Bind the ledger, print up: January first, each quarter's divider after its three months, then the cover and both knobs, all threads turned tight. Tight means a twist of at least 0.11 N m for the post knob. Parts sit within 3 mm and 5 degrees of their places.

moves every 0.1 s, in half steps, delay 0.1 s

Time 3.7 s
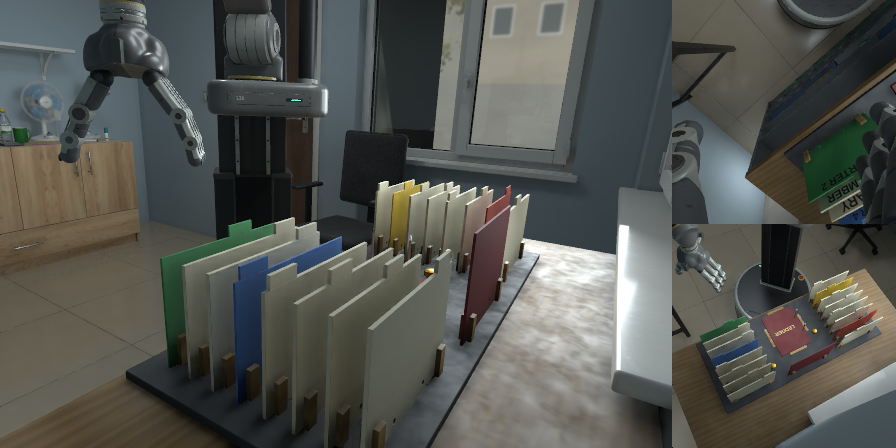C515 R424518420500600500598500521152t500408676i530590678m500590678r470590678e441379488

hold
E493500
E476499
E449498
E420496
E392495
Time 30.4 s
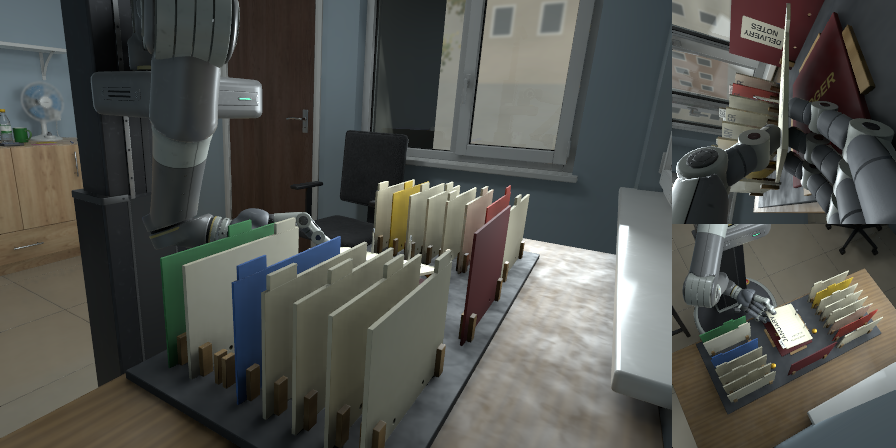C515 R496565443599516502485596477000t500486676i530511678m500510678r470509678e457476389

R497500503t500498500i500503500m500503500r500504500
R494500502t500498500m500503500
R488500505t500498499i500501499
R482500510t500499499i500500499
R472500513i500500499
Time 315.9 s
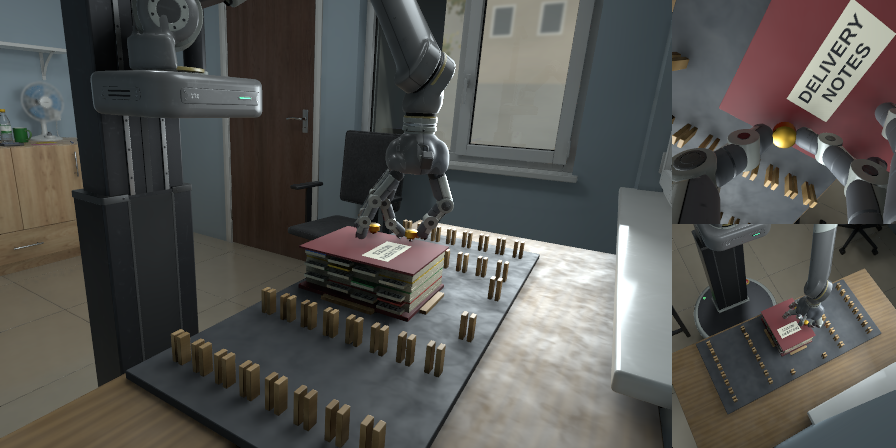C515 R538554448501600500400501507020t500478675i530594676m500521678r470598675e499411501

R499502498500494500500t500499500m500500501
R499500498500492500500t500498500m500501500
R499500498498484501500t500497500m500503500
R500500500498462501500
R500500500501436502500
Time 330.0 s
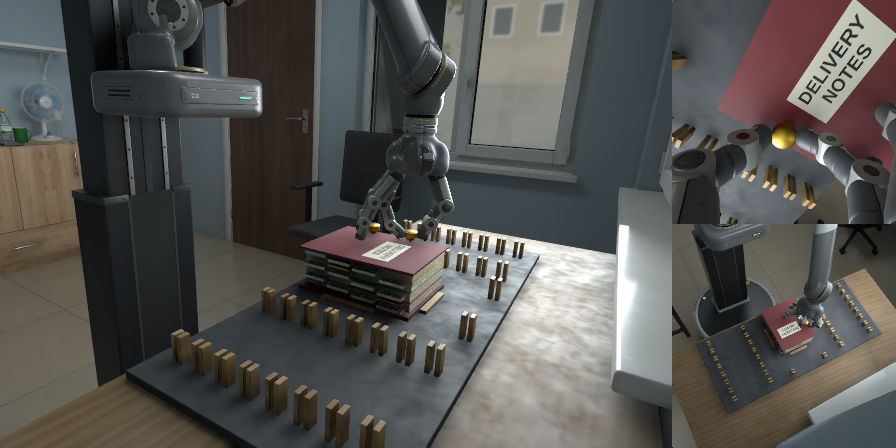C515 R538554448500600500400500505021t500477675i530594676m500521678r470594676e499410500

R498500501500462500500t500498500
R499500498500436500500
R500498497500412500500i500502499r500502499
R499498498500398500500i500511495m500501500r500511495
R500500500500392500500i500513494r500513494
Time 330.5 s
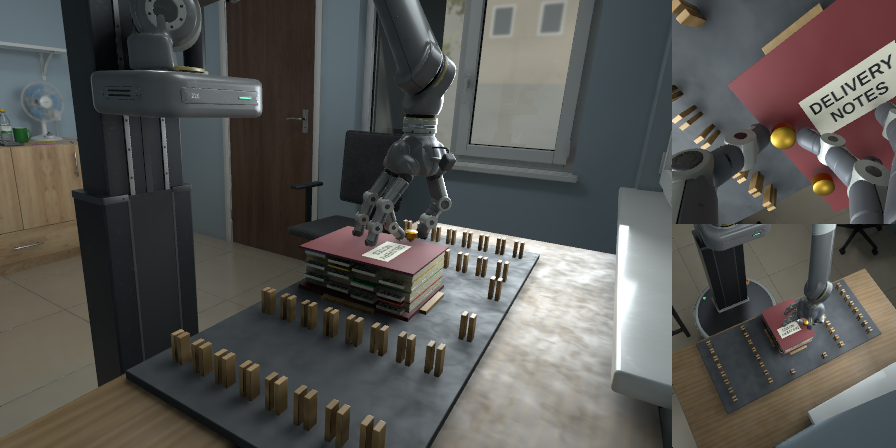C515 R538554448500600500414500449025t500474675i530595676m500523678r470595676e498405491

R500500500500390500500t500499500i500516491r500516491
R500500500500390500500i500514491m500501500r500514491
R500498500500390500500i500513490r500513490
R500500500500390500500i500511492r500511492
R502500499501390502500i500508494r500508494
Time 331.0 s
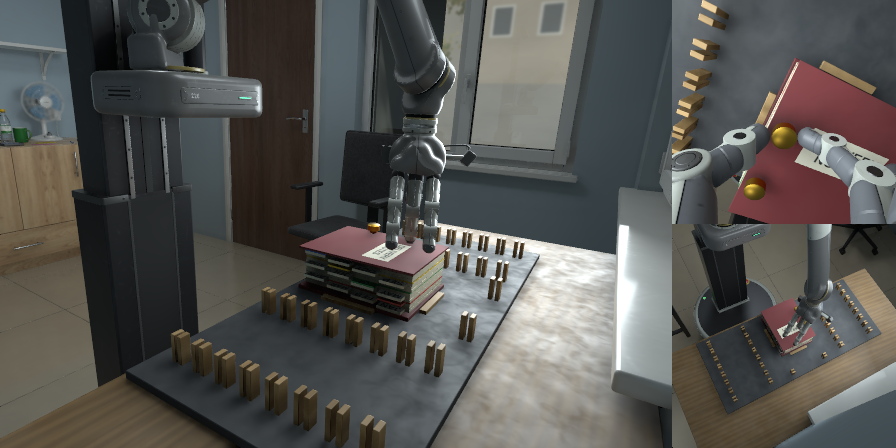C515 R538554448500600499492499400027t500474676i530615664m500524678r470615664e496401480

R499500498501390502500i500505496r500505496
R499500498502392499500i500502498r500502498
R500498500500392500500
R500498500500390500500r500503497
R500500500501390502500i500501499
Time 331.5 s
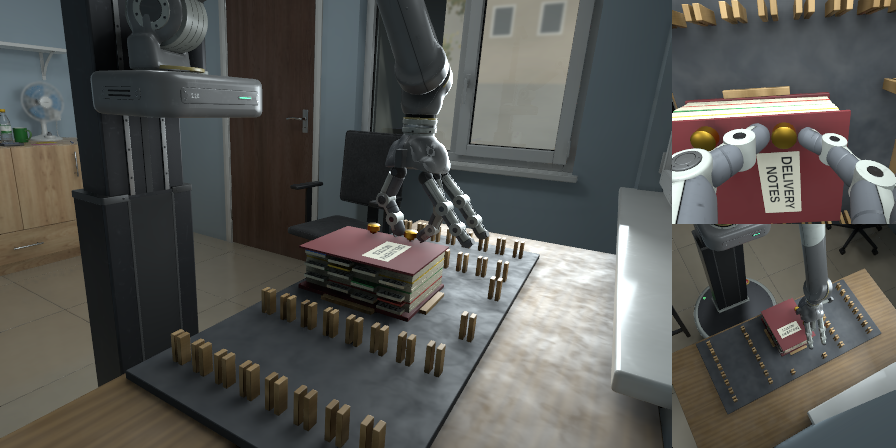C515 R538554448500600499584499445027t500474676i530624658m500524678r470622660e493399466

R500500500501392502500
R500500500500392500500r500504496
R498500501500392500500
R498500501500392500500e492504465
R500500500500392500500r500503497
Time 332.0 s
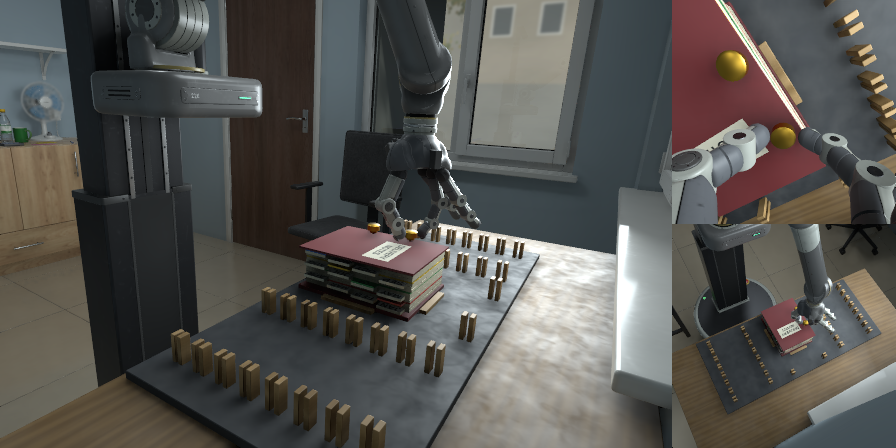C515 R538554449500600500588500547027t500474676i530625657m500524678r470622659e490399454

R500500500500390500500
R499500498500390500500r500503497
R499500498500392500500
R500500500500396500500
R500500500501412502500
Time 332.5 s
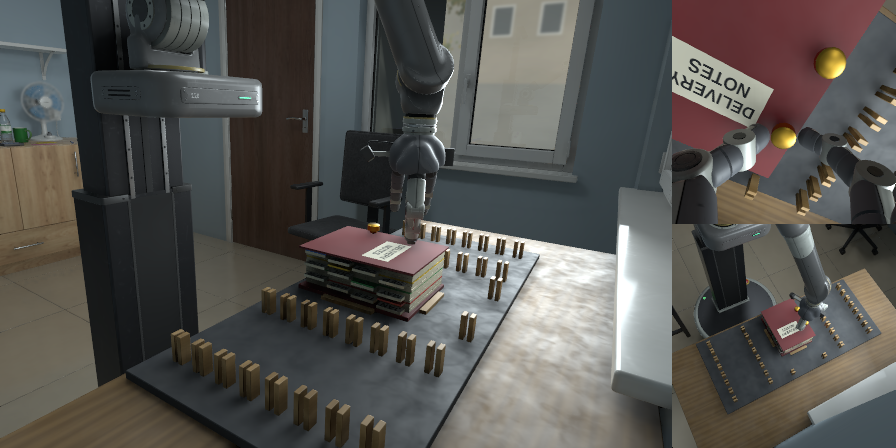C515 R538554448500600500492500600027t500474676i530625657m500524678r470621660e486401441

R500500500500434500500r500503497
R500500500500464500500
hold
R500500500500500500500r500503497
hold
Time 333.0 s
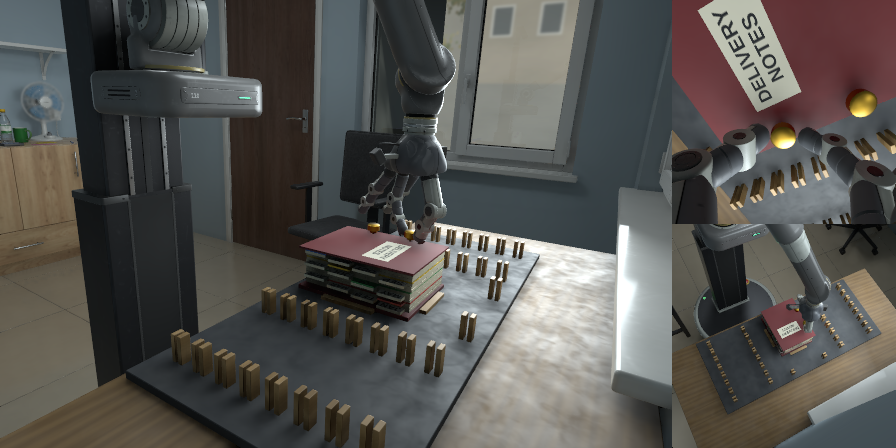C515 R538554448500600500452500588027t500474676i530625657m500524678r470620661e485402437

R500500500t500503500m500497500r500505495
R501500502500502500500t500504500m500496500
R501500502500504500500t500504500m500496500
R500500500500504500500t500499500m500496500
R500498500500504500500t500501500m500499500
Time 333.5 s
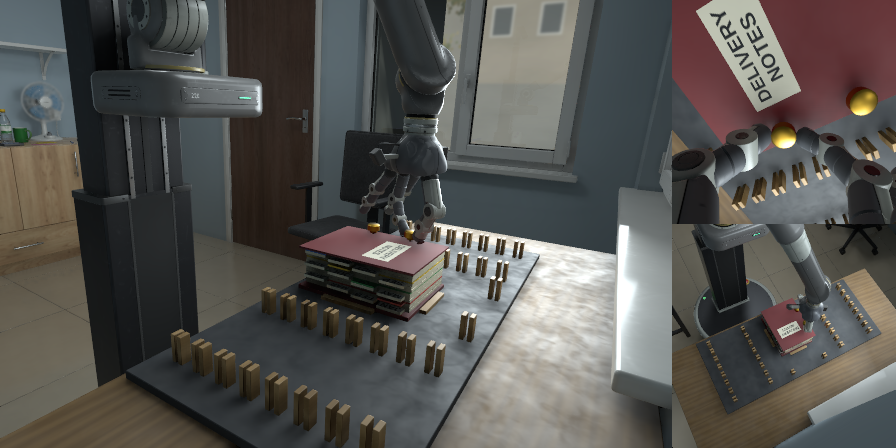C515 R538554448500600500454500589022t500476676i530625657m500521678r470619662e485402438

R500498500500506500500t500504499i500497503m500495498r500504496
R500500500500512500500t500507498i500493506m500491497r500500499
R500500500500534500500t500508498i500493506m500489496r500496503
R500500500500558500500i500492506m500489496r500494504
R500500500500584500500t500508497i500492506r500496503
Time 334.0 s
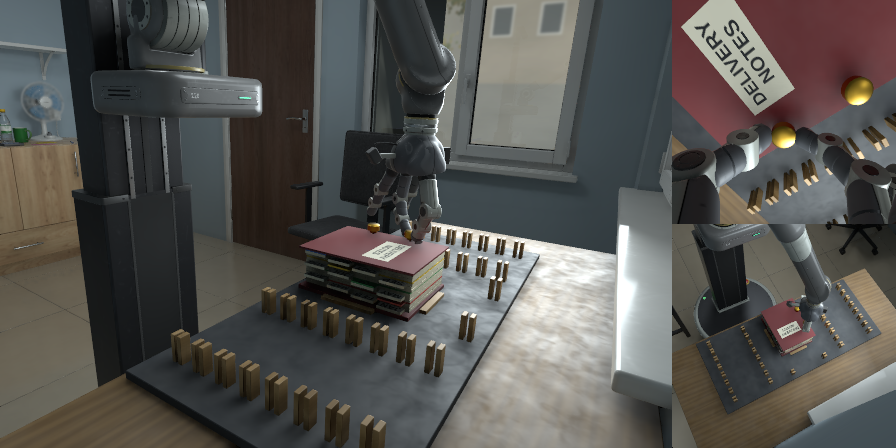C515 R538554448500600500479500598020t500477676i530618663m500520678r470612668e486401440

R500500500500602500500i500492506r500498502
R500500500500610500500i500492505
R500498500500612500500i500492505r500500499e513492547
R500498500500610500500i500492505
R500500500500610500500t500507498i500492505r500497502
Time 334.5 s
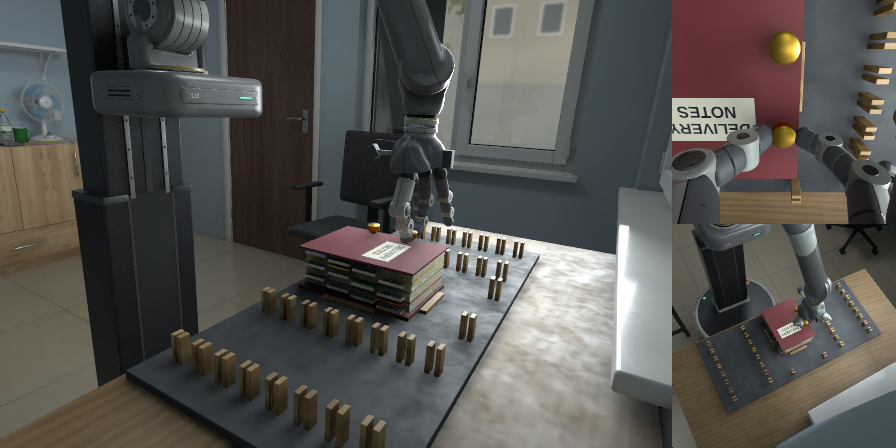C515 R538554448500600500574500567020t500477675i530606671m500520677r470607670e489399452

R500500500500610500500i500492504r500492504
R500498500500610500500
R501500502500610500500i500496502r500496502
R501500502500610500500i500496502r500495502
R500500500500610500500
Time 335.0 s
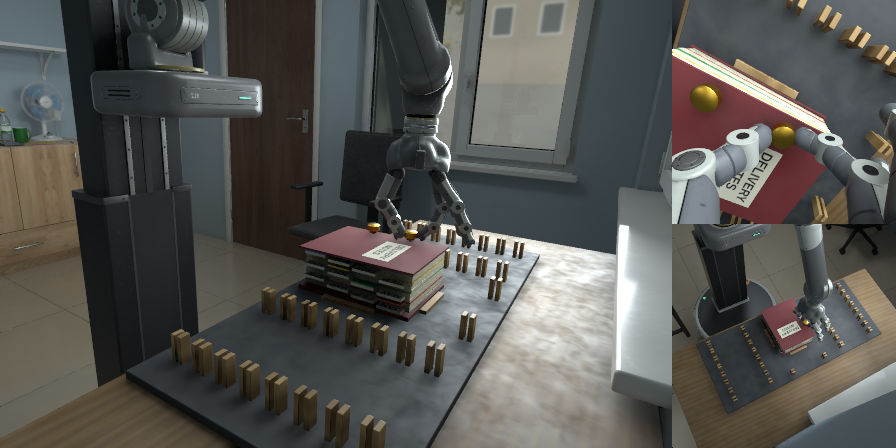C515 R538554448500600500597500477020t500477676i530598675m500520677r470601674e492399461

R500500500500610500500
R501500502500610500500i500499500r500497501
R501500502500610500500
R500500500500610500500
R501500502498610501500
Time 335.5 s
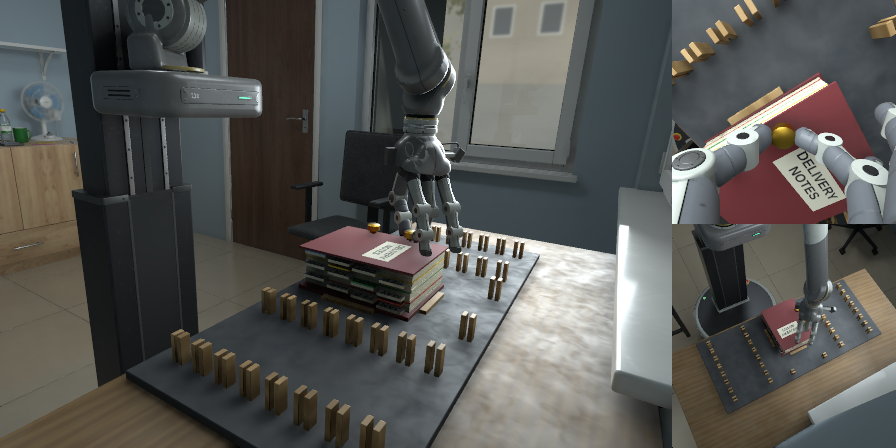C515 R538554448500600501516501401020t500477676i530594676m500520677r470595676e495400475

R501500502498608501500
R501500502499610498500
R500500500499610498500
R500500500500610500500
R500500500500610500500
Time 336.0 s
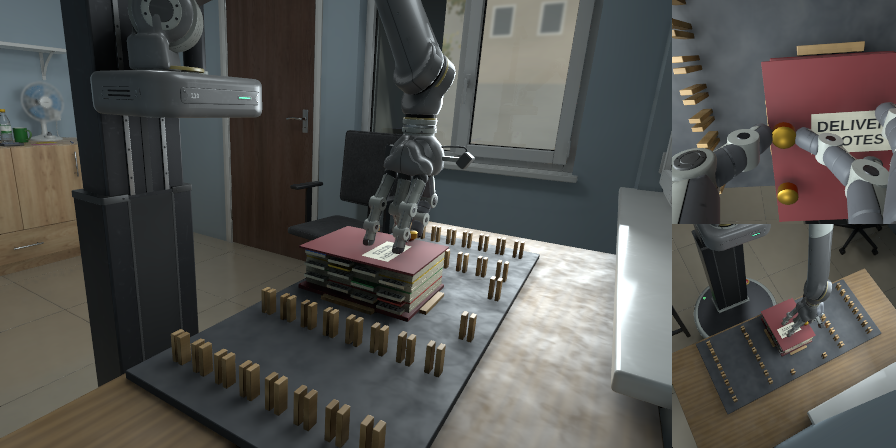C515 R538554448500600500421500438020t500477676i530594676m500521678r470595676e497405490

R500500500500608500500
R500500500500590500500e508530553
R502500499500566500500
R500500500498534501500
R500500500498510501500
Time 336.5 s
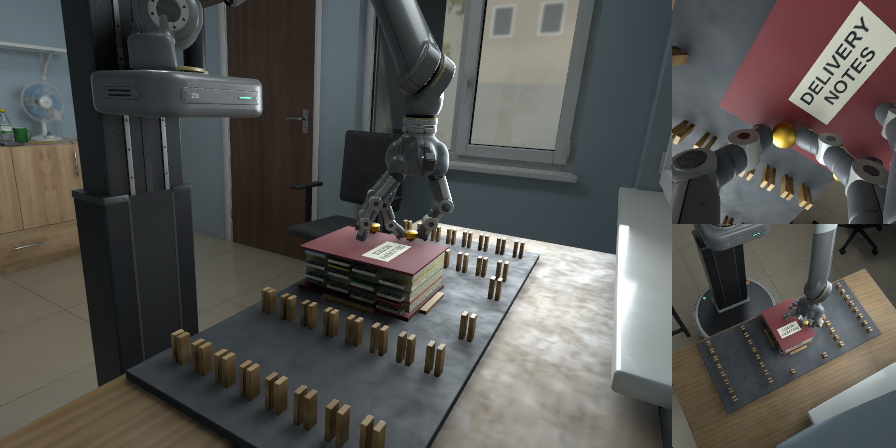C515 R538554448500600500400500507020t500478676i530594676m500521678r470595676e499411502

hold
hold
R499500498500496500500t500503499m500494498
R499500498500494500500t500499500m500499500
R499500498500492500500t500498500m500502500
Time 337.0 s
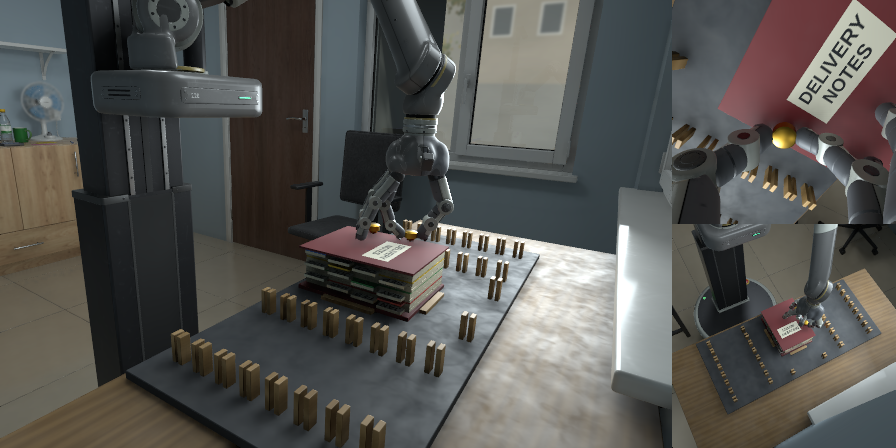C515 R538554448500600500400500505021t500477676i530594676m500521678r470595676e499411501

R499500498500484500500t500497500m500503500
R499500498500462500500t500498500m500502500
R500500500501436502500m500501500
R500498500501412502500i500504498r500504498
R500498500500398500500t500499500i500516492r500515492
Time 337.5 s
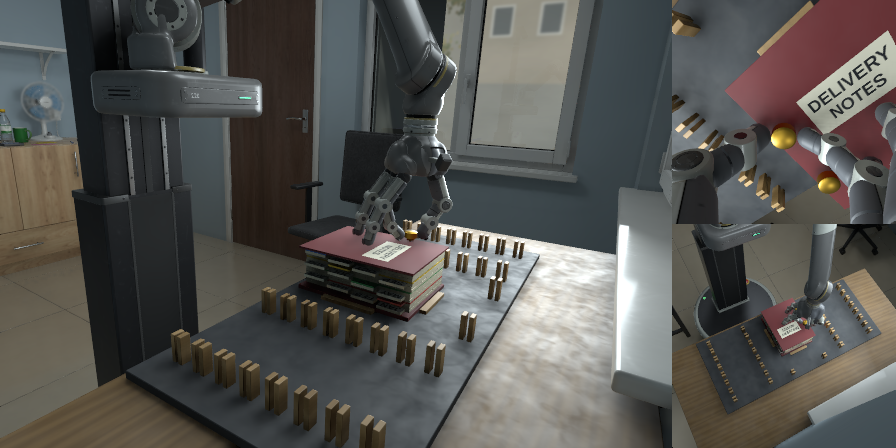C515 R538554448500600500409499458026t500474676i530595676m500524678r470595676e498407495

R500500500500392500500i500520489m500501500r500517491
R500500500500390500500i500519488r500520488
R500500500502390499500i500514490r500516489
R499498498501390502500i500511491r500512491
R499498498501390502500
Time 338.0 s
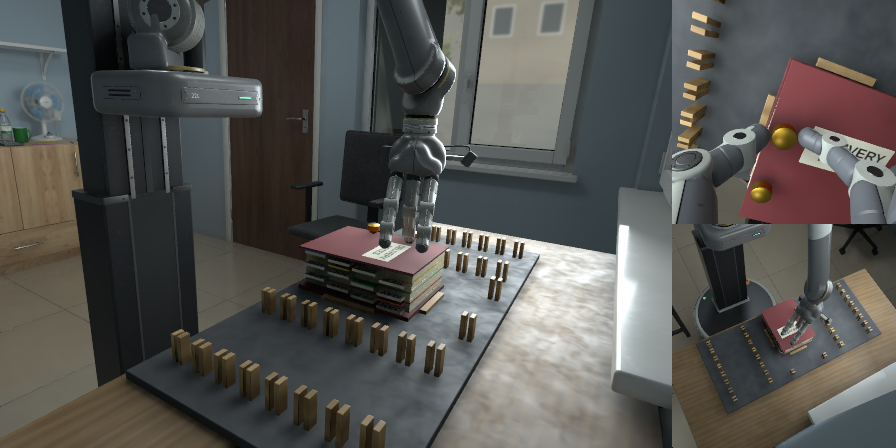C515 R538554448500600500492500400028t500474676i530621660m500524678r470621660e496402480

R501500502500390500500i500503497r500503497
R500500500500392500500i500504496
R500500500501392502500r500501499
R500500500501390502500r500504496
R500500500502390499500
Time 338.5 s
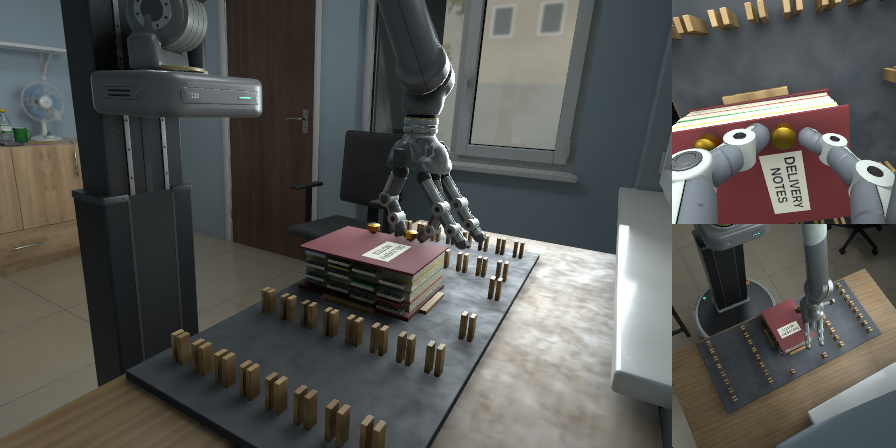C515 R538554448500600500584500446028t500474676i530621660m500525678r470622660e493399467

R500500500502392499500r500504496
R499498498500392500500r500504496
R500500500500392500500r500503497
R498500501500392500500
R497500500500390500500
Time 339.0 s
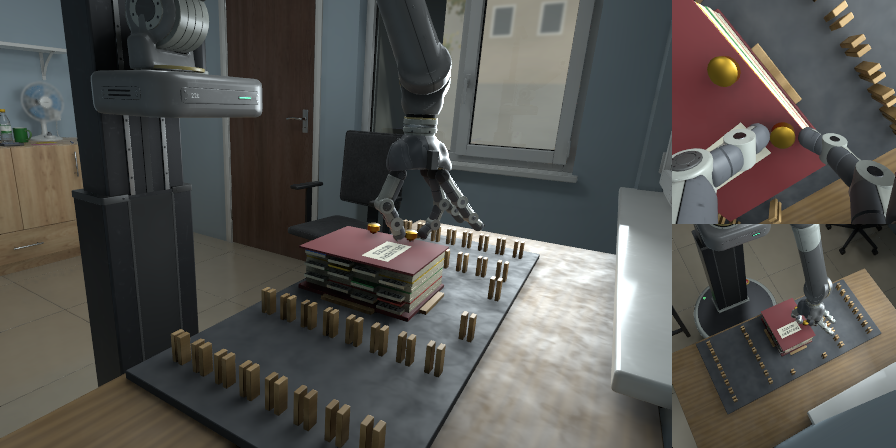C515 R539554448500600500593500537028t500474676i530621660m500525678r470622660e491399457

R500500500500390500500
R500500500500390500500
R500500500498392501500r500503497
R500500500498392501500
R500500500500394500500
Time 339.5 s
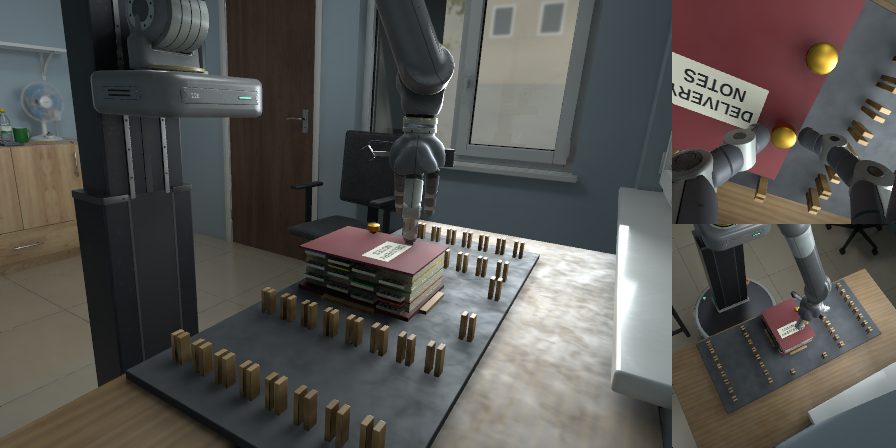C515 R538554448500600499512501599028t500474676i530621660m500525678r470621661e487400445

R499500498501412502500r500503497
R500500500501434502500
R501500502500464500500
Rr500503497
hold
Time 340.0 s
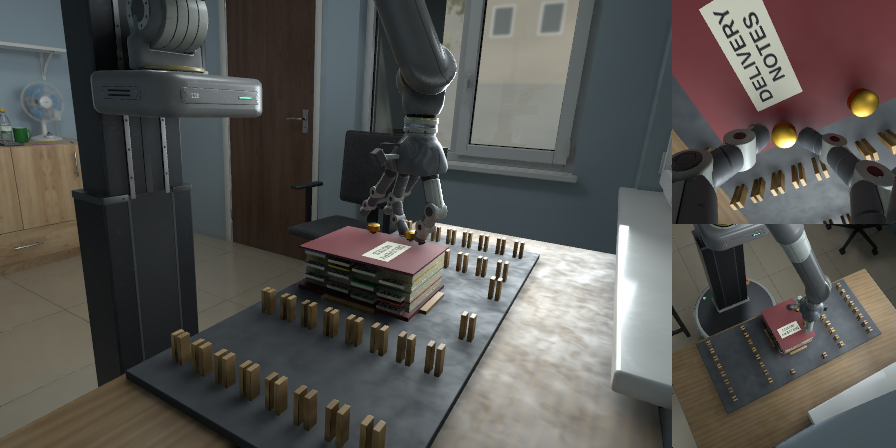C515 R538554448500600500451500587028t500474676i530621660m500525678r470619662e485402437

Rr500503497
Rt500504500i500503497m500496500r500507494
Rt500505500
R500500500500504500500m500495500
Rt500499500i500504496m500495500
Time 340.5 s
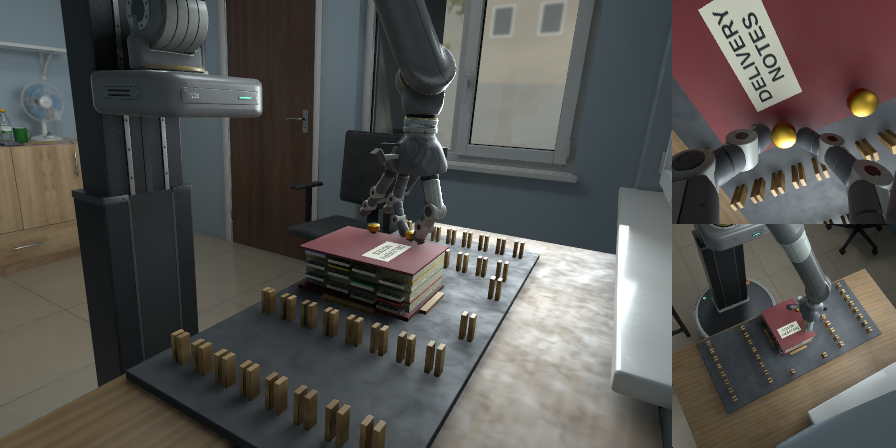C515 R538554448500600500453500588022t500476676i530620661m500522678r470624658e485402438

R500500500500504500500t500502499i500504496m500497499r500500499
R500500500500506500500t500505498i500502499m500493497r500497502
R500500500500512500500t500509497i500497502m500489495r500493506
R500500500500534500500i500493505m500489496r500492506
R500498500500558500500i500492506r500492506e506492526
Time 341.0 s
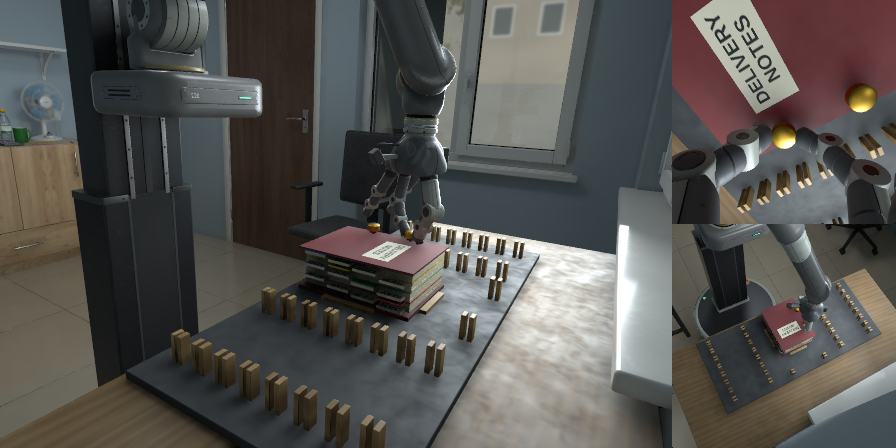C515 R538554448500600500466500594020t500477675i530617663m500520677r470619662e486402439

R500498500500584500500i500492506r500492506
R500500500500604500500i500492505r500492505
R500500500500612500500i500492505r500492505
R500498500500612500500i500492505r500492505
R500498500500612500500i500492505r500492505
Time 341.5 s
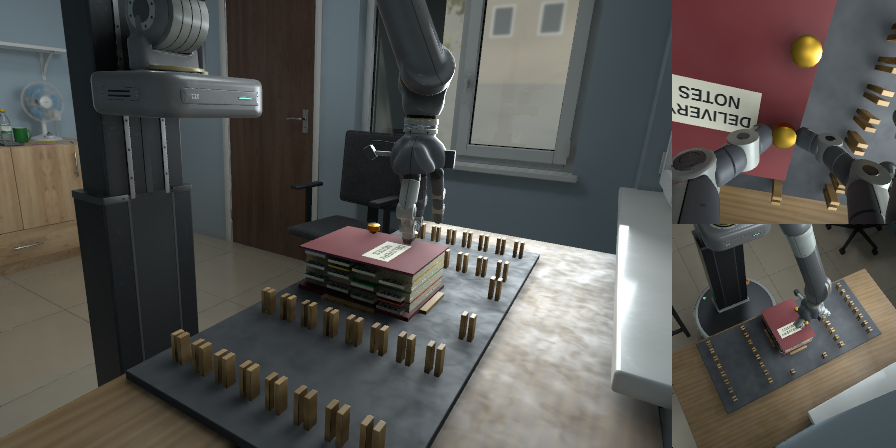C515 R538554448500600500558500581020t500477675i530605671m500520677r470607670e489400449

R500500500500612500500i500493504r500492505
R500500500499614498500i500496502r500491504
R500498500499612498500
R501498502500612500500i500498501r500495502
R500500500500612500500
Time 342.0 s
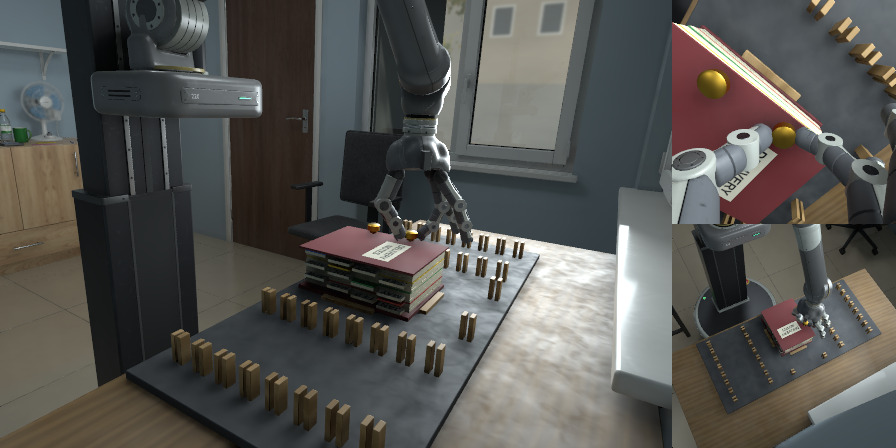C515 R538554448500600500600500496020t500477675i530599675m500520678r470596675e491399458

R500500500500612500500
R500500500500612500500
R500500500500612500500
R500498500500608500500e512508555
R500500500500590500500
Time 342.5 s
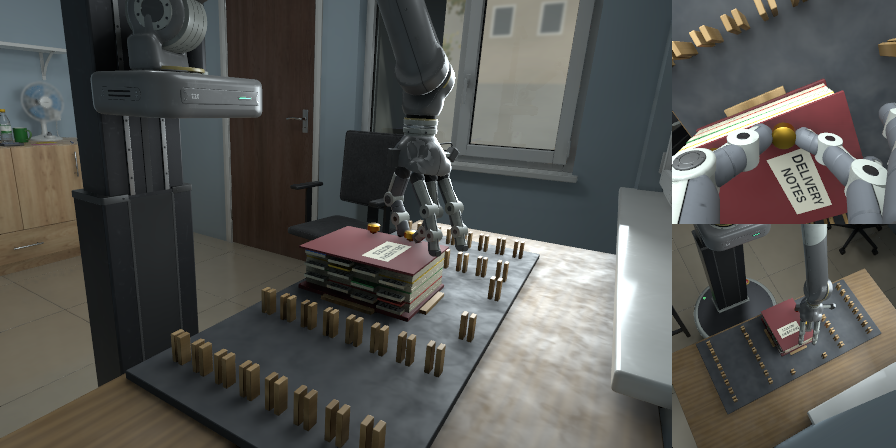C515 R538554448500600500543500410020t500477675i530598676m500520677r470594676e494400470

R501500502499566498500
R500498500500534500500
R500500500500510500500
hold
hold
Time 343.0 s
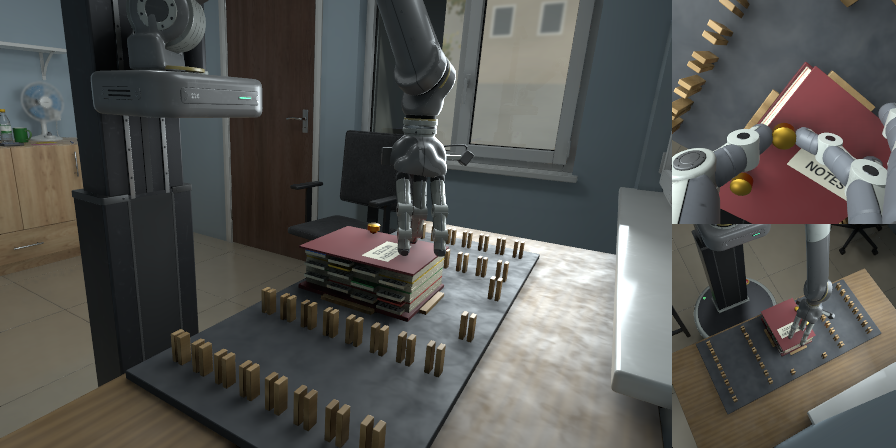C515 R538554448500600500502500400020t500477675i530598676m500520678r470594676e496401478

R502498499500500500500t500510497i500501499m500485495r500502499
R502498499500502500500t500518493i500502498m500473488r500505498
R500500500500504500500t500526488i500501499m500462480r500504498
R500498500500510500500t500526488i500499500r500501500
R499498498500522500500t500526488i500497501m500461479r500498501
R499498498500536500500r500497501
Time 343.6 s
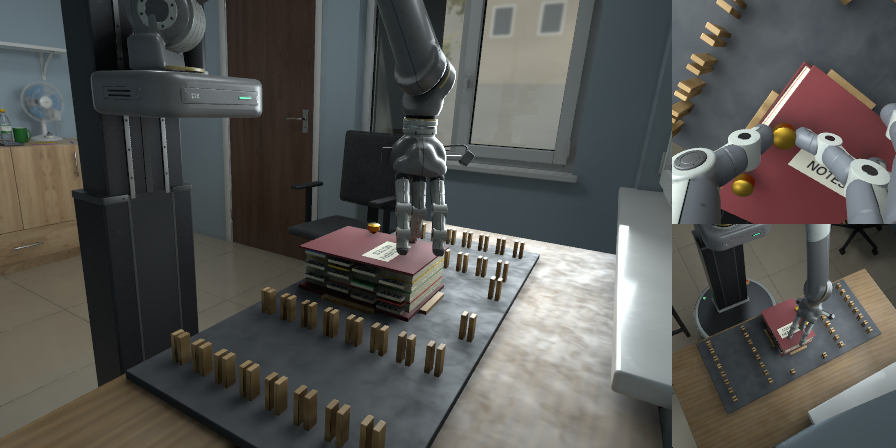C515 R538555448500600500496500400018t500478675i530598675m500519677r470598675e496402479

R500498500500554500500i500498501
R500498500500566500500
R500498500498568501500
R499498498498570501500
R499498498500570500500
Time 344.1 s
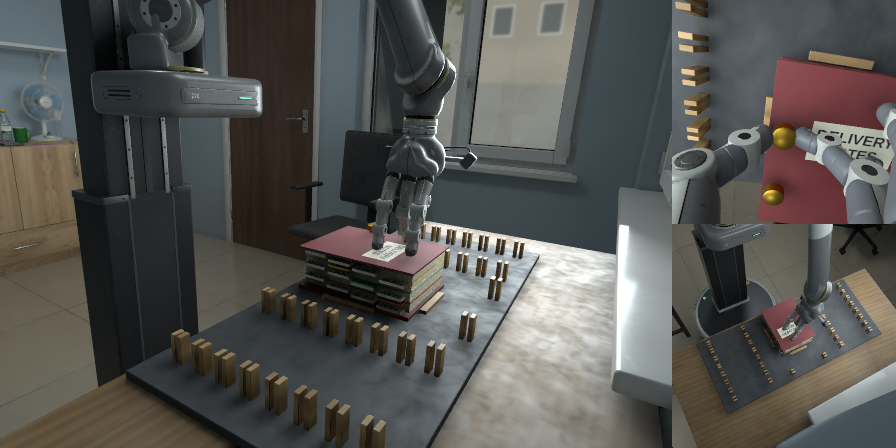C515 R538555448500600500449500414017t500478675i530595676m500519677r470595676e497404486

R499498498500568500500
R500498500500558500500
R498498501500546500500
R495498504500536500500
R495500507500528500500
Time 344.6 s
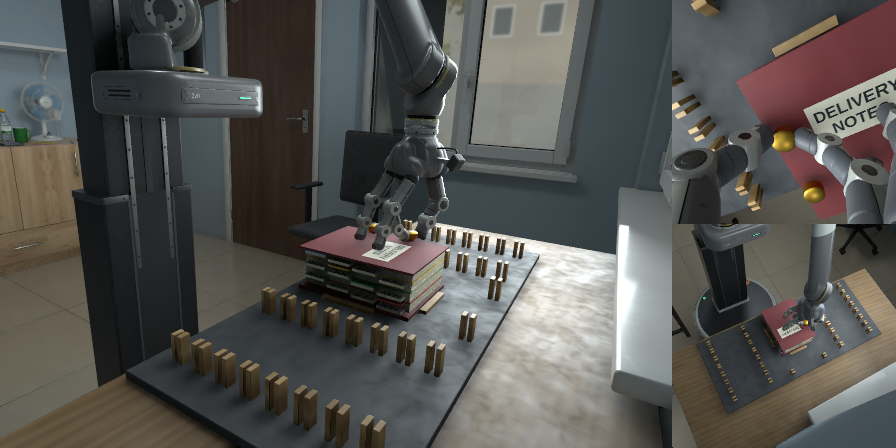C515 R539554447500600500410500457017t500479675i530595676m500519677r470595676e498407493

R496498508500514500500
hold
hold
Rt500513495m500480491
Rt500499500m500499500
R496496508t500498500m500501500
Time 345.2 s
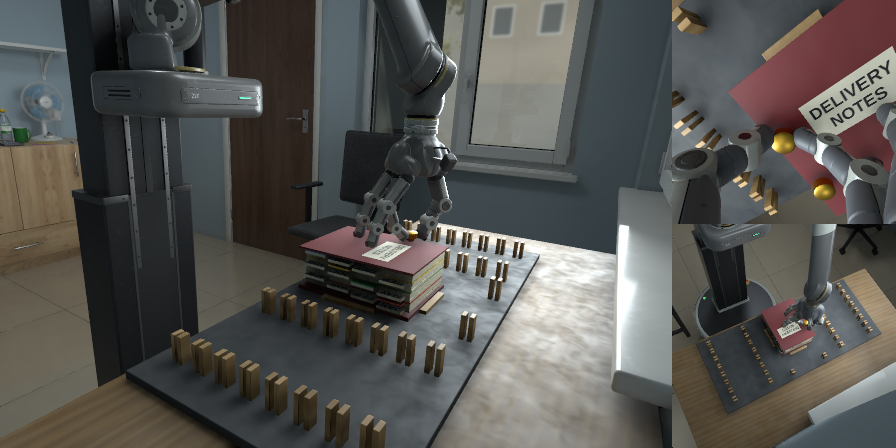C515 R539554447500600499405500469017t500479675i530595676m500519677r470595676e499408496

R496494508t500497500m500502500
R498484507t500497500m500503500
R498474501t500494500i500508496m500506500r500508496
R500470497501498502500i500516491m500506500r500516492
R501474492503494503500i500517490r500522487
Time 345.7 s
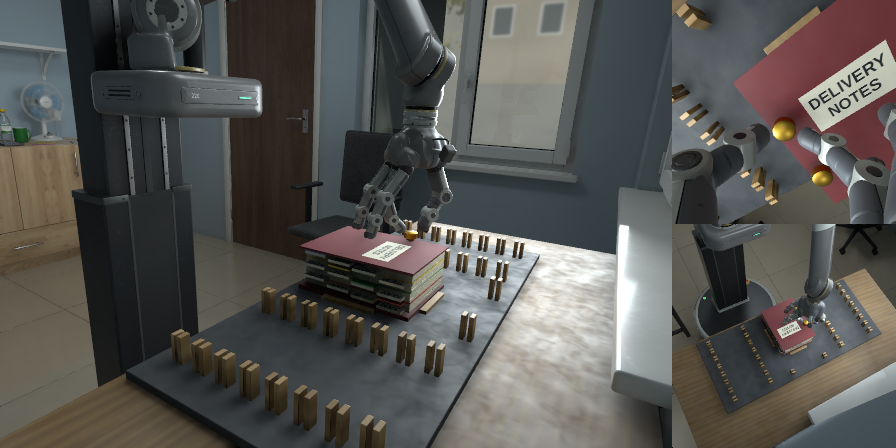C515 R538549448500600500405500468031t500472675i530602672m500526678r470602672e496405497

R508486481505486503500i500516490m500502500r500519488
R514496467507478505500i500512491r500514490
R520502452510466510500i500510492r500508494
R526502440515456511500i500508494
R528502430517450512500r500502498
